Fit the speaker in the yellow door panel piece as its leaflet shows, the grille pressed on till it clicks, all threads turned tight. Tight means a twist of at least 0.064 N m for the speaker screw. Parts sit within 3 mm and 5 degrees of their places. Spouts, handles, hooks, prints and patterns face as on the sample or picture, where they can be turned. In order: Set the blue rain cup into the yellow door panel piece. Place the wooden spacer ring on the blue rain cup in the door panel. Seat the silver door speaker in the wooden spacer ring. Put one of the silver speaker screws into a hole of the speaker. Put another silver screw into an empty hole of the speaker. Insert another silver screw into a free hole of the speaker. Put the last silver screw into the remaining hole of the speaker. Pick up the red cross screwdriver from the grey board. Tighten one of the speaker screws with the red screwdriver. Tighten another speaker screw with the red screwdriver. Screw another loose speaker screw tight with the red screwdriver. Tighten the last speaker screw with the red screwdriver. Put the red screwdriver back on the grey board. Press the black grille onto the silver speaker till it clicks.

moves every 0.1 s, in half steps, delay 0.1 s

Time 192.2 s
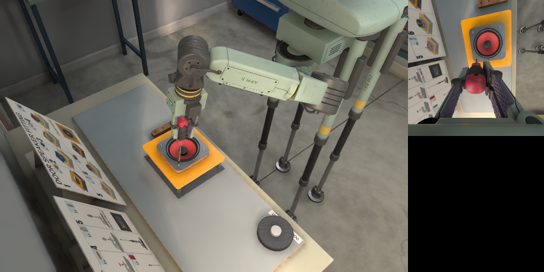C549 R483667404485599502582511557029e574643413

R500500500514374502500e505504497
R500500500514374502500e501508496
R500500500513378501500e495506496
R499500502513376501500e494500500
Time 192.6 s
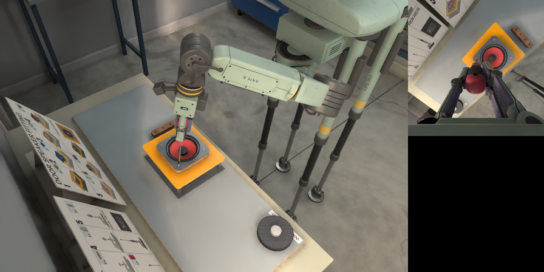C549 R483667404484599498506503600029e575644413

R499500502513374501500e493494505
R500500500513374501500e490492505
R501500498513378501500e489492504
R500500500514376502500e489494504
